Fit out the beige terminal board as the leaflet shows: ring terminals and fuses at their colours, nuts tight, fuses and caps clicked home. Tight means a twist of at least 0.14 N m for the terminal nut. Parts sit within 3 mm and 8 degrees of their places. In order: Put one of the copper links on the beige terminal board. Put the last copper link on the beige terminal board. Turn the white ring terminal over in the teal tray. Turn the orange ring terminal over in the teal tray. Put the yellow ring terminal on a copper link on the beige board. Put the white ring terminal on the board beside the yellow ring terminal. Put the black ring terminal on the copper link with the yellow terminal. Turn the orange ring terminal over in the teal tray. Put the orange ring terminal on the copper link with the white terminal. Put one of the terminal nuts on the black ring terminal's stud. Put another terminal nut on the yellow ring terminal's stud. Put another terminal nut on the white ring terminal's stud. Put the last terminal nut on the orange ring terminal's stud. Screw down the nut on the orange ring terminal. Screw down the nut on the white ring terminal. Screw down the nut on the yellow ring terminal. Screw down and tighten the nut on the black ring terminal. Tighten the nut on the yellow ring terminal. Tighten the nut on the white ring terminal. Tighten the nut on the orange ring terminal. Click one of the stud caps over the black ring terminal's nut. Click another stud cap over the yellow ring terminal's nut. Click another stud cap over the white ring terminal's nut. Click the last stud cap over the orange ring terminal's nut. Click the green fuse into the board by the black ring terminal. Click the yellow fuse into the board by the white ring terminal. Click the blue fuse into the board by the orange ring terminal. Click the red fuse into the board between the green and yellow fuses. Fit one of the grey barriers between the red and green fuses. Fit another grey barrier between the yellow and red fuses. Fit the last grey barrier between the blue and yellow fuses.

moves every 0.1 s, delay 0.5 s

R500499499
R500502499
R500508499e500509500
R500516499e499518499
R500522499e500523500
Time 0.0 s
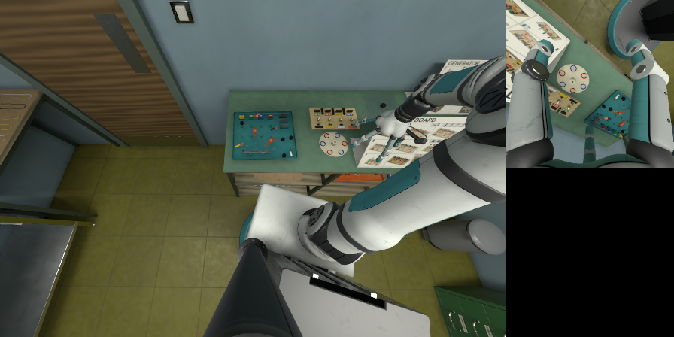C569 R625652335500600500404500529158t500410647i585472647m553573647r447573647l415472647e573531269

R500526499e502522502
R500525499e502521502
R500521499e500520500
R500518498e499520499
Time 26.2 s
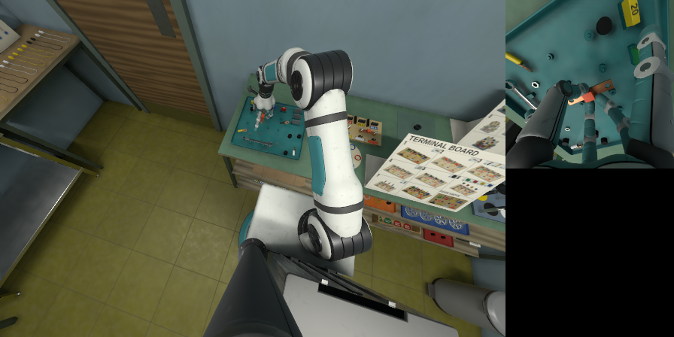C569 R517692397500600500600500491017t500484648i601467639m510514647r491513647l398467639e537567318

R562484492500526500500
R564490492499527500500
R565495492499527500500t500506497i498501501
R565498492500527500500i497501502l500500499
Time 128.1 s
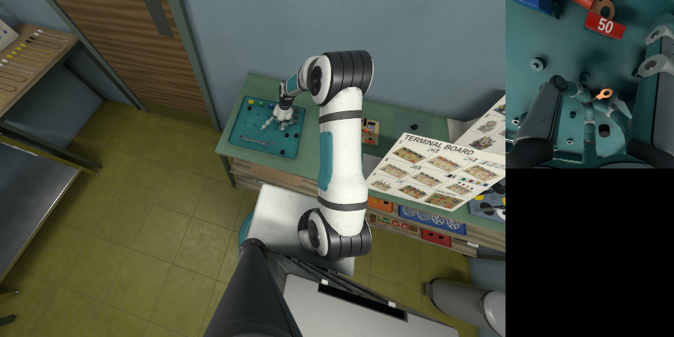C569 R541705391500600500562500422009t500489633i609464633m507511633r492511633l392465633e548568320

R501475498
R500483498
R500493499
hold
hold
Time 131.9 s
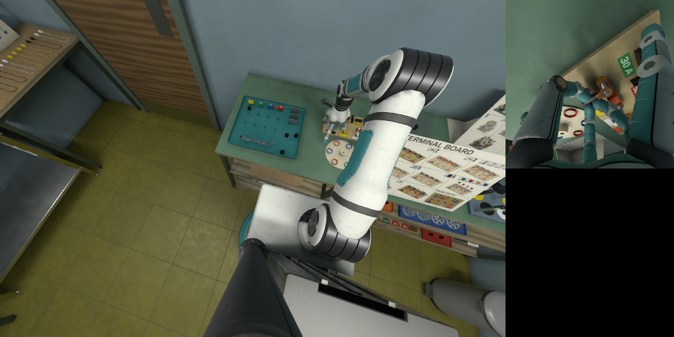C569 R613697382518598496595482474009t500489633i602467638m507511633r492511633l393465635e578565314

hold
Rt500501499m499498499r501498499
Rt500499500m500499500r500499500
Rm500501500r500501500
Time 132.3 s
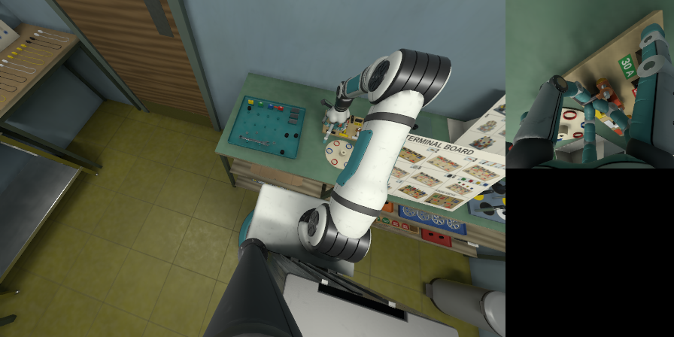C569 R613698382518598496595482474009t500489633i602467638m507511633r492511633l393465635e578565315

Rm501501500r499501500
Rt500499500r499502500
Rt500497500i503499498m502502500r498503500l498499499
Rt500496500i507498495l496499497
Ri508498494r499501500l496498496
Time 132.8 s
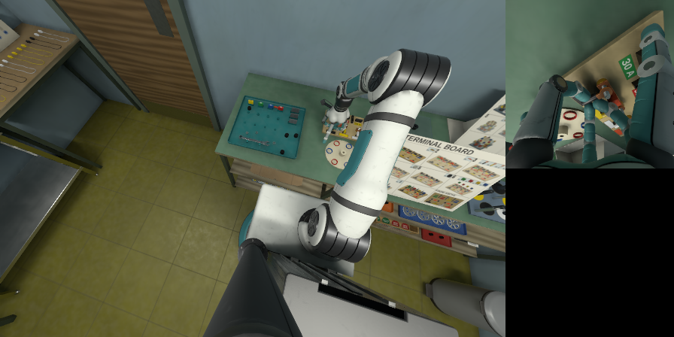C569 R613698382518598496595482474010t500487633i602467638m507511633r492510633l393465635e578565315

Ri506498495l496499496
Ri504499496l497499497
hold
Ri502499498
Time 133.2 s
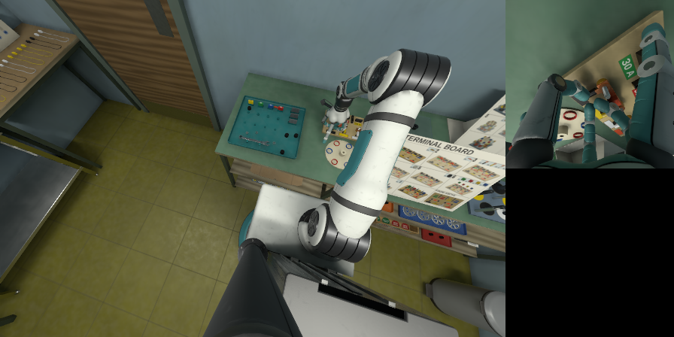C569 R613698382518598496595482474014t500485633i604466637m509512633r491513633l393465634e578565315

hold
Ri504499496
Ri502499498
R501492499500500501500
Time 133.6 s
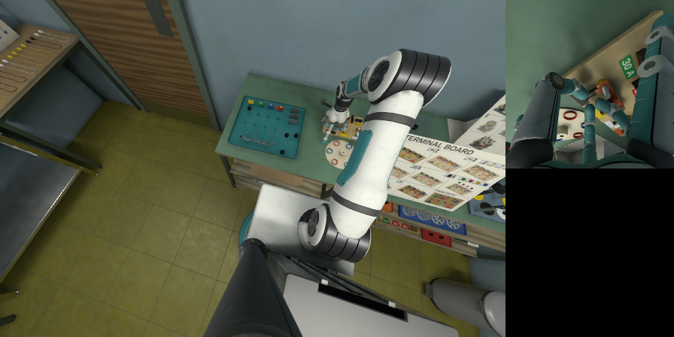C569 R613698382518598496595482474017t500483633i611464631m509513633r490513633l388464630e578565315

R501479499501500502500i502499498
R501470499501500504500i501500499
R501469498501500507500
R501477499502500507500
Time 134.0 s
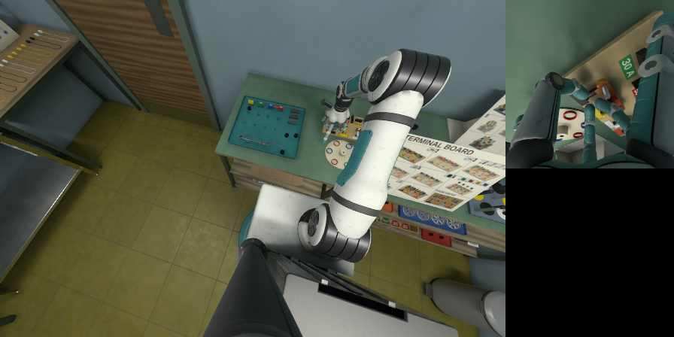C569 R613698382518598496595482474017t500483633i612464630m509513633r490513633l388464630e578565315

R501488499
R501497500500500501500
hold
hold
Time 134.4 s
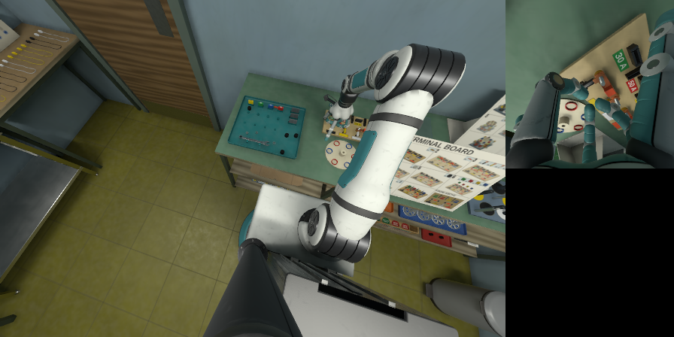C569 R612690382514599497596486474017t500483633i613463629m509513633r490513633l388464630e578561312

R500499498t500503501i496501504m500500501r500500501l503501503
Rt500511503i481507515m501501509r500501509l522509516
Rt500527503i445521527m505507518r499504517l554522527
Rt500534499i428528524m504506519r497508519l573530523
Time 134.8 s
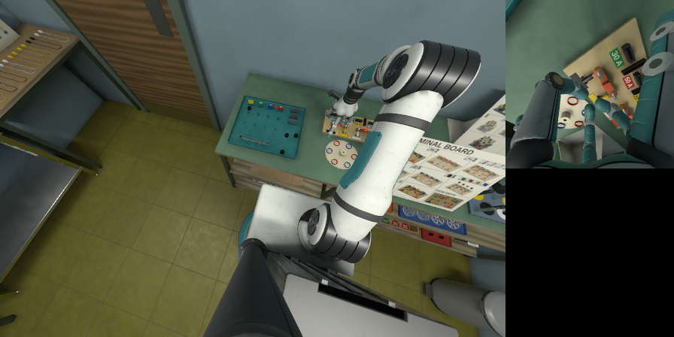C569 R613685382509600498596491474017t500483633i613463629m509513633r490513633l388464630e579558309

Rt500530493i433525512m502503511r498506512l566526511
Ri457516501m503505505r500503505
Rt500507495m499499501r502499501l518507498
Rt500501500i491503498m499498500r502498499l506502498
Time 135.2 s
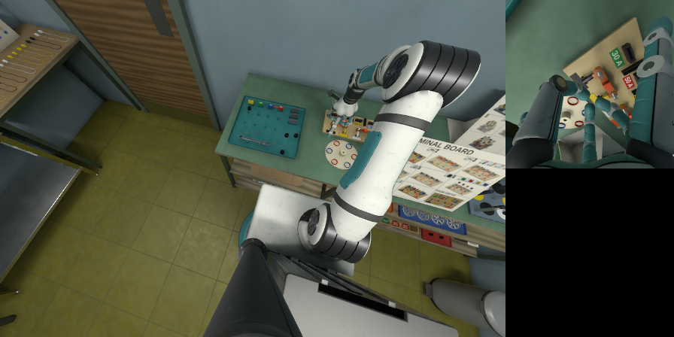C569 R613685382509600498596491474015t500490636i603467638m510515639r490515639l399468639e579558309

Rt500493506i490502492m496494492r502495492l506500493
Rt500490508i493499476m497495476r501496476l507498477
Rt500479513i497497460m501501460r496501461l504496460
Rt500484510i507494462m505506465r495505465l495494461
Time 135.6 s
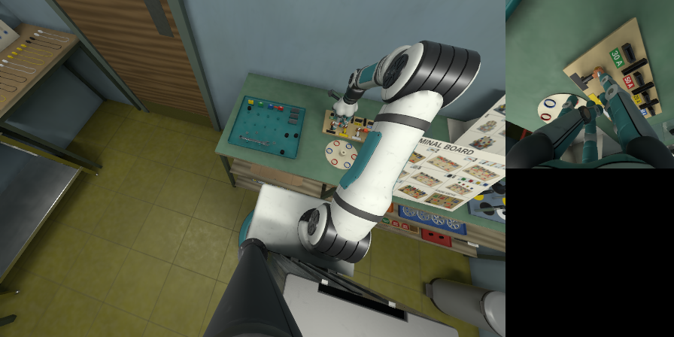C569 R613685382509600498596491474036t500524631i531494657m516522655r487523655l469496657e579558309

Ri510495477r497506478l492495478
Rt500494504m502505489r498505492
Rt500495502i504499497m502503495r498503497l496498497
Rm501502497r499502496l498499497
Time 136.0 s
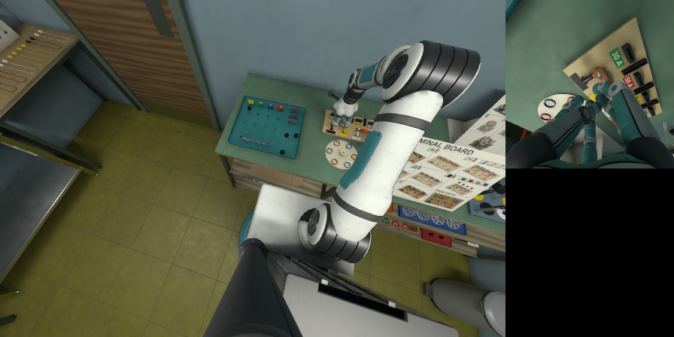C569 R613685382509600498596491474022t500520635i516497640m511514641r489515641l482498641e579558309

R494500502499492500500
R482500508499476499500
R470501514498462498500
R464501518498454497500
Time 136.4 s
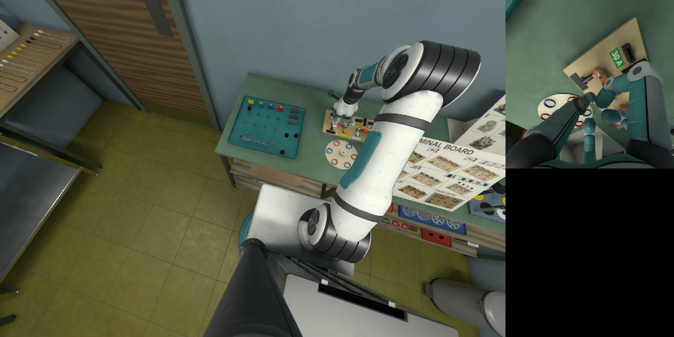C569 R613685382509600498596491474020t500503645i524492609m515520610r485521612l476492611e579558309

R461501519497451497500
R461501519496450497500
R462501519496450496500
R462501519495450496500
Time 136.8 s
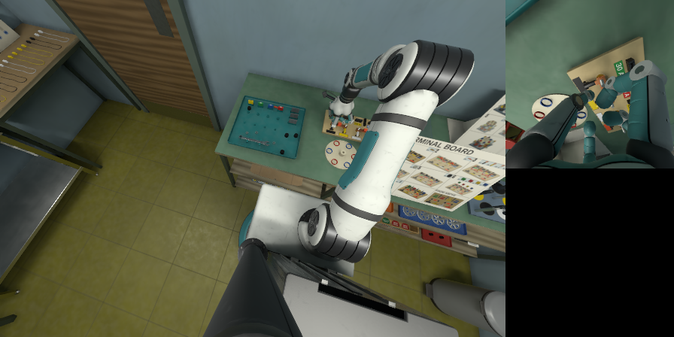C569 R607686384510599499599490497020t500500646i525492608m516522608r484522608l474492608e577558310

R461501519495450496500
R461502518494450495500
R462501519494450494500
R462501519493450494500
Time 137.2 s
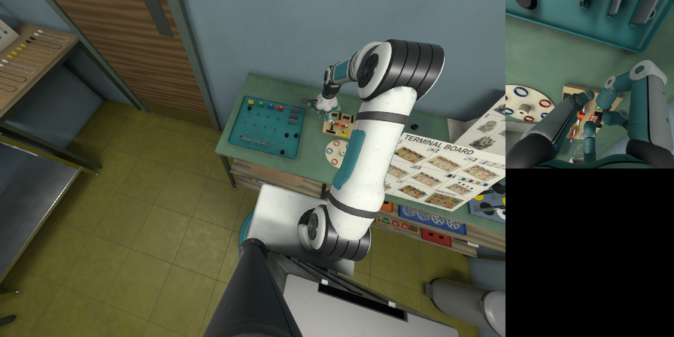C569 R591687393514599503575487565020t500500646i525492608m516522608r484522608l474492608e569560313

R462501519493450494500
R462501519493451494500
R462501519492451493500
R462501518492451492500
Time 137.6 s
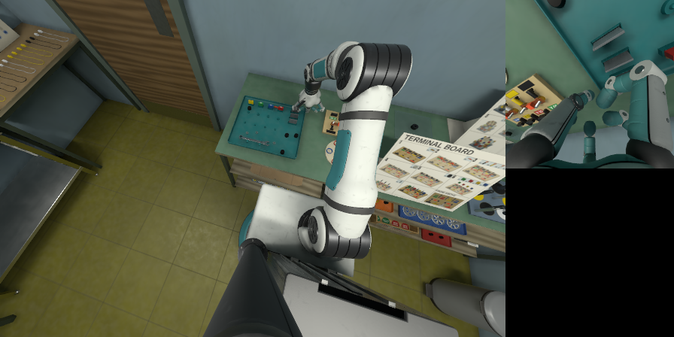C569 R574688402518598506509492599020t500500646i525492608m516522608r484522608l474492608e560563317

R461501518491451491500
R462500519491451491500
R466501517491456492500
R473500513493465493500
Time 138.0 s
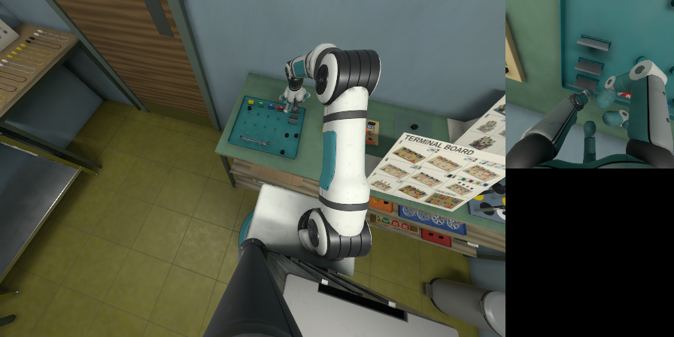C569 R558688411521597510440505580020t500500646i525492608m516522608r484522608l474492608e551568320

R482500508496477496500
R493499503498490499500
R499499500500497500500
hold
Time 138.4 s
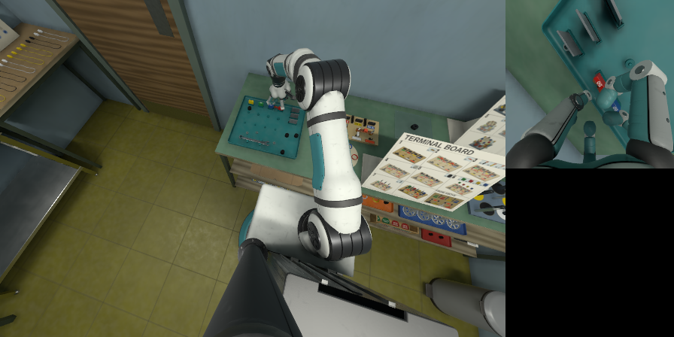C569 R541689420525596514404523518020t500500646i525492608m516522608r484522608l474492608e542576324

hold
R513506491500501500500
R524514485
R524520485
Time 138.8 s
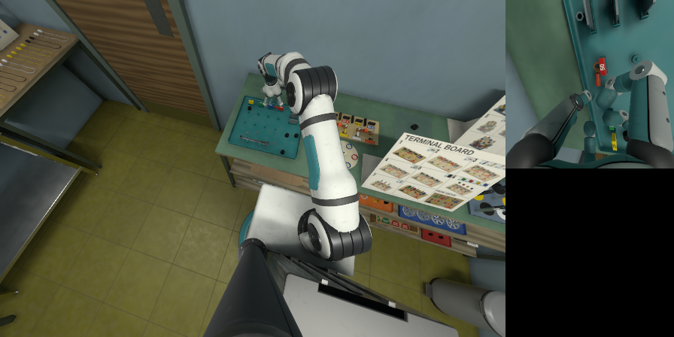C569 R535690423526595515405528489020t500500646i525492608m516522608r484522608l474492608e538581325

R516522489
R508520494
R503514498
R501506499
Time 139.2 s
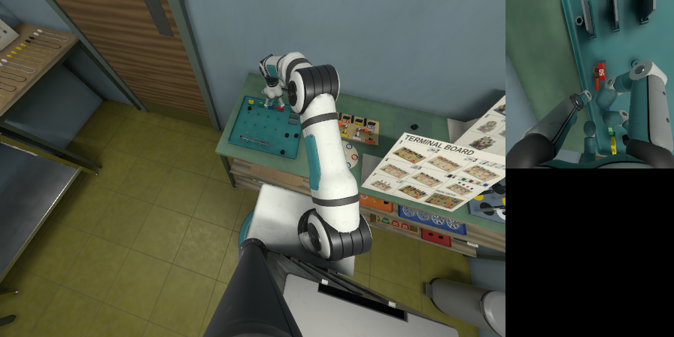C569 R538692421527595515405528489020t500500646i525492608m516522608r484522608l474492608e539580325

R501502498501500500500
R502502498503500500500
R503502498505499501500
R507502497507499504500t500499501
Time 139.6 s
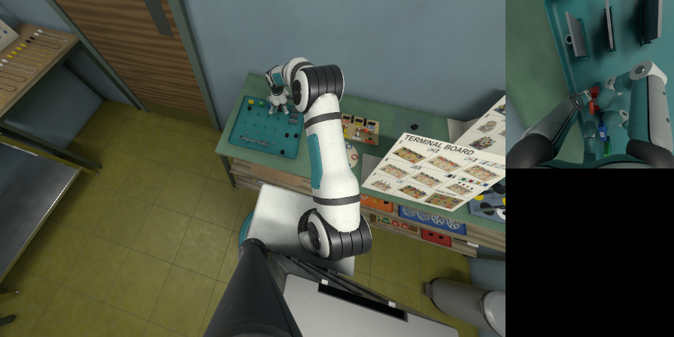C569 R544701418526595515405528489020t500500646i525492608m516522608r484522608l474492608e541581326

R510502496509499506500
R512501496507501506500t500496503
R512501495504504504500t500494504
R511501495501510501500t500494504
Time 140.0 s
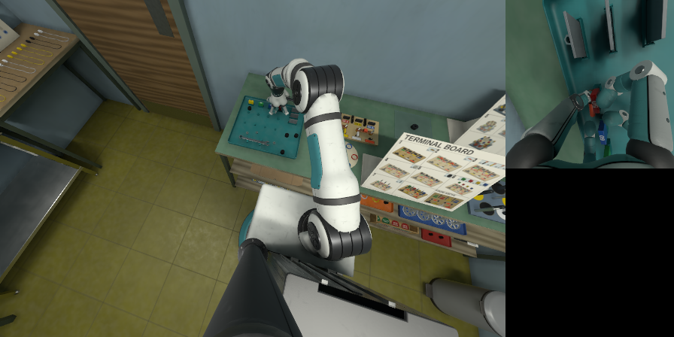C569 R544701418527595518405529490021t500501645i525492608m516522608r484522608l474492608e541581326

R509500494500515498500t500497501
R506500495499516496500t500497501
R504500495498513496500t500499500
R503500497499508497500t500498501
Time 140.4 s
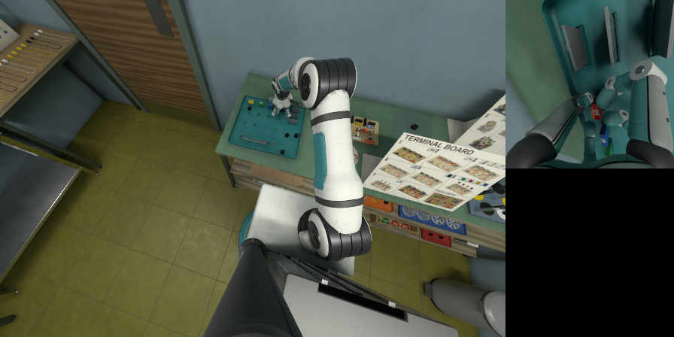C569 R548701417520594528403523493021t500501646i525492608m516522608r484522608l474492608e545575324

hold
hold
hold
R502500496502507502500
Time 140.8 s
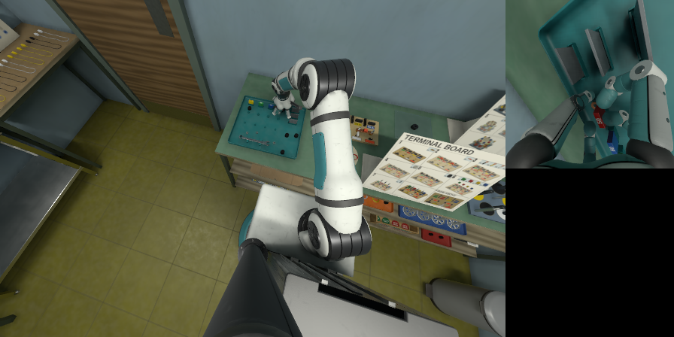C569 R551701416528593523404525512020t500500646i525492608m516522608r484522608l474492608e544576324

R503500494504515504500
R503500492506522504500t500497501
R503500492508527504500
R501500492507527502500
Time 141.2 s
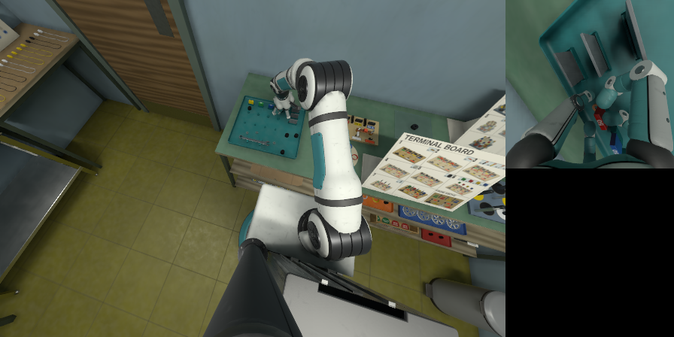C569 R551702415530593522405527516020t500500646i525492608m516522608r484522608l474492608e544577325

R500500491506526500500
R499500490506524501500t500499501
R500500488507522504500
R501500487504520506500
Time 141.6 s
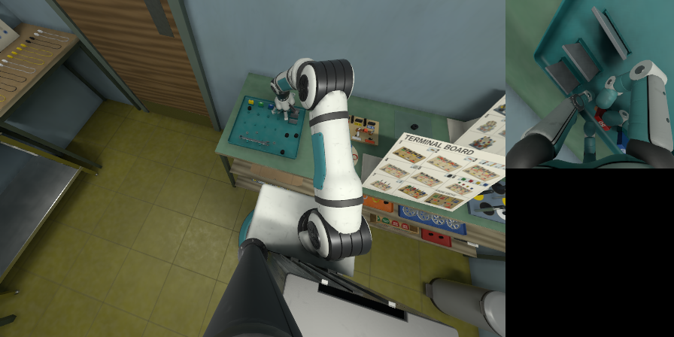C569 R552702413531593521411521541020t500500646i525492608m516522608r484522608l474492608e544576324

R500500488500519506500t500497502
R499500490496517504500
R498500490494515502500
R498500491495514497500
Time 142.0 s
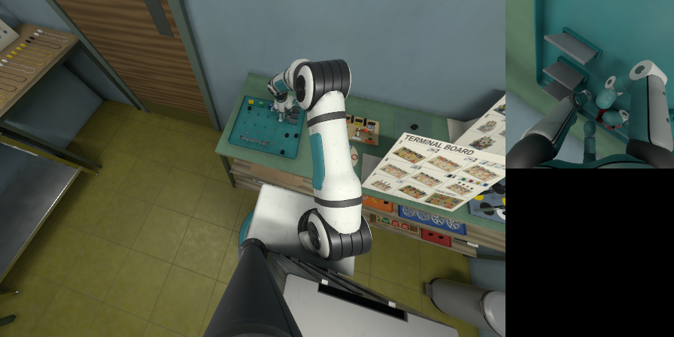C569 R552701410536592517432513572020t500500646i525492608m516522608r484522608l474492608e542576324

R497500491498514494500
R497500490504515498500t500497502
R499500488509516505500
R501500488510510510500
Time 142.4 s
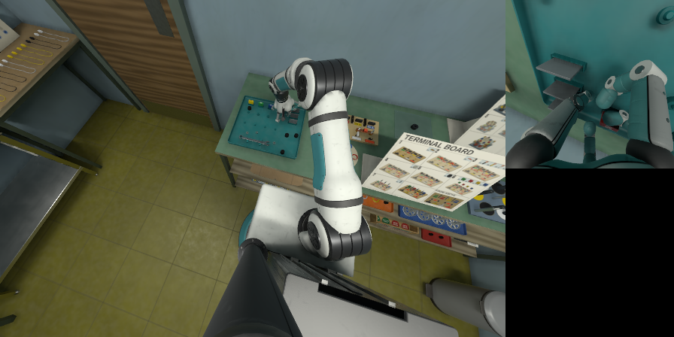C569 R552701405533594507452510587021t500501646i525492608m516522608r484522608l474492608e543575324

R501500489508502512500t500496502
R500500489503491508500
R498500488498481503500
R497500488494474499500t500495502
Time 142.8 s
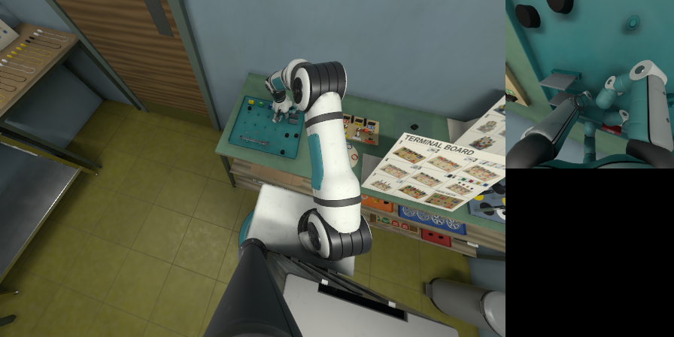C569 R551701402537593501472510596021t500501646i525492608m516522608r484522608l474492608e541578324

R497500488492470497500
R497500489491470496500t500495502
R497500489492472495500
R497500488494476492500
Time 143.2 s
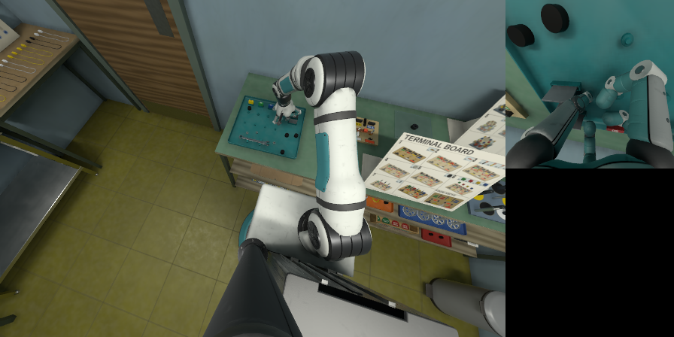C569 R550701398524597510468498595021t500502646i525492608m516522608r484522608l474492608e544569321

R496500487498482490500t500496502
R495501488502489491500
R495501488505495493500t500497502
R497501487506503497500
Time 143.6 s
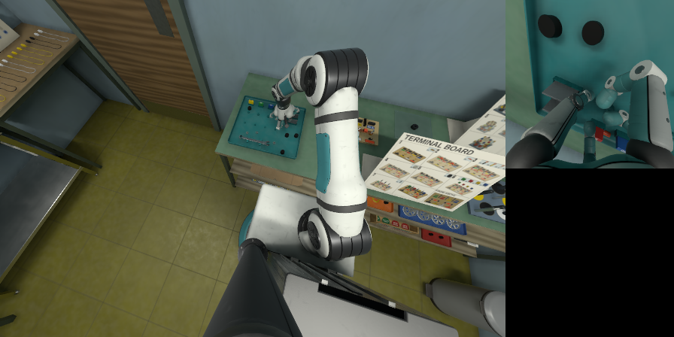C569 R548701394525597509433510573020t500500646i525492608m516522608r484522608l474492608e544567319

R498501487506511501500t500498501
R499501489506515503500t500499501
R498501491506516503500t500500501
R499501494504511502500t500500501
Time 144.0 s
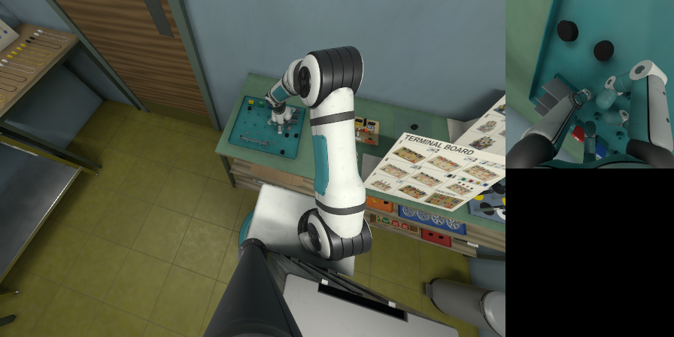C569 R547701390534593514420521556022t500498647i525492608m516522608r484522608l474492608e540565317

R500501497502505501500t500498501
Rt500502498
Rt500497501
Rt500499500
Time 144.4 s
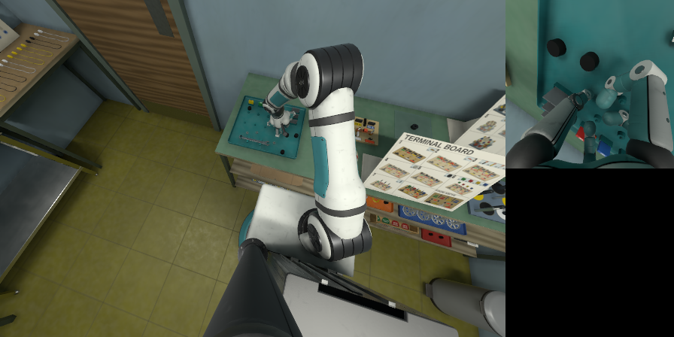C569 R546701385536592517430514570021t500499647i525492608m516522608r484522608l474492608e538562315

R500500499498500501500t500498501
R500500498496500503500t500498501
R500500497494501505500
R499500495491503507500
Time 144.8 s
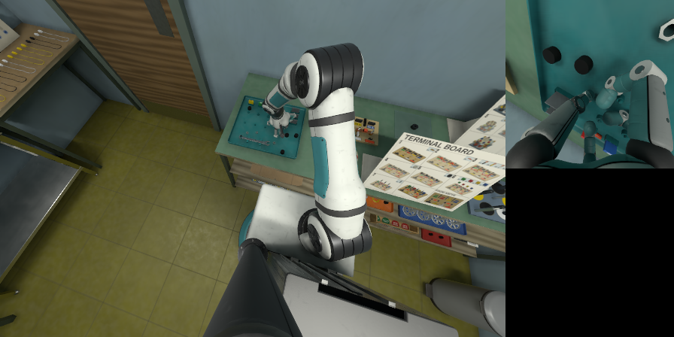C569 R545701385536592517435511575020t500500647i525492608m516522608r484522608l474492608e538562315

R498500494491506509500
R498500492493509511500
R498500490497510513500
R498500490501511513500
